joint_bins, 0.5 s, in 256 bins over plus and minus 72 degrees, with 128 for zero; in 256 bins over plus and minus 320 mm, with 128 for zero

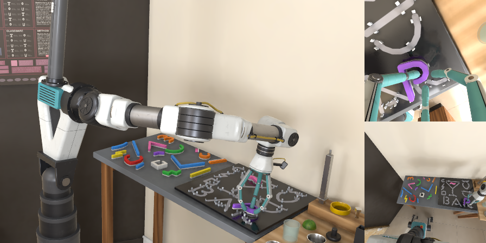R joints -19 100 8 80 -76 83 -35, 419 -590 44, -14 5 -99, -89 -45 11, 28, tips 0 -20 199, 18 10 199, -18 11 199. Torso joints 266. Base. Camera -766 -1399 833, 67 66 -32, 71 -70 5

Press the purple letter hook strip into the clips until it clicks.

129 127 128 128 127 127 128 17 128 131 128 125 126 128 131 126 128 128 128 128 128
